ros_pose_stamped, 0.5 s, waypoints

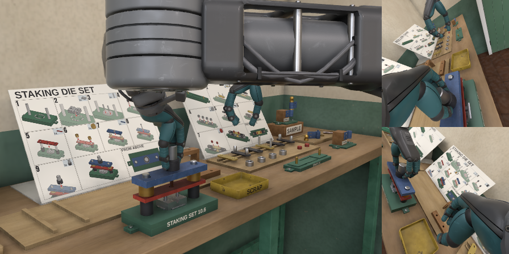R 549 43 185, 0 0 -100, 78 62 -1, 28, tips 15 25 124, 21 68 125, 4 68 126, -12 69 122. L 515 297 125, 0 0 -100, -54 84 0, 28, tips 13 -26 124, 22 -70 125, 4 -69 125, -12 -67 122. Base. Camera -165 759 354, 78 -60 -18, -61 -80 0
right_pose: {position: {x: 0.5488, y: 0.0433, z: 0.1849}, orientation: {x: -0.435, y: -0.900, z: 0.002, w: 0.001}}
right_gripper: {position: 0.0278}
right_thumb: {thumb_x: 0.0148, thumb_y: 0.0255, thumb_z: 0.1245}
right_index: {index_x: 0.0210, index_y: 0.0682, index_z: 0.1254}
right_middle: {middle_x: 0.0041, middle_y: 0.0684, middle_z: 0.1256}
right_ring: {ring_x: -0.0124, ring_y: 0.0687, ring_z: 0.1217}
left_pose: {position: {x: 0.5155, y: 0.2968, z: 0.1249}, orientation: {x: 0.281, y: -0.960, z: -0.002, w: 0.001}}
left_gripper: {position: 0.0278}
left_thumb: {thumb_x: 0.0131, thumb_y: -0.0265, thumb_z: 0.1239}
left_index: {index_x: 0.0216, index_y: -0.0698, index_z: 0.1254}
left_middle: {middle_x: 0.0037, middle_y: -0.0686, middle_z: 0.1246}
left_ring: {ring_x: -0.0124, ring_y: -0.0667, ring_z: 0.1217}
base: {forward: 0.0000, left: 0.0000, turn_left: 0.000}

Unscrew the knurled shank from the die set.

right_pose: {position: {x: 0.5489, y: 0.0425, z: 0.1845}, orientation: {x: -0.435, y: -0.900, z: 0.003, w: 0.000}}
right_gripper: {position: 0.0280}
right_thumb: {thumb_x: 0.0146, thumb_y: 0.0252, thumb_z: 0.1245}
right_index: {index_x: 0.0209, index_y: 0.0684, index_z: 0.1254}
right_middle: {middle_x: 0.0041, middle_y: 0.0686, middle_z: 0.1257}
right_ring: {ring_x: -0.0125, ring_y: 0.0686, ring_z: 0.1218}
left_pose: {position: {x: 0.5155, y: 0.2924, z: 0.1249}, orientation: {x: 0.614, y: -0.789, z: 0.001, w: -0.001}}
left_gripper: {position: 0.0133}
left_thumb: {thumb_x: 0.0198, thumb_y: -0.0475, thumb_z: 0.1179}
left_index: {index_x: 0.0203, index_y: -0.0572, index_z: 0.1221}
left_middle: {middle_x: 0.0039, middle_y: -0.0665, middle_z: 0.1236}
left_ring: {ring_x: -0.0125, ring_y: -0.0669, ring_z: 0.1218}
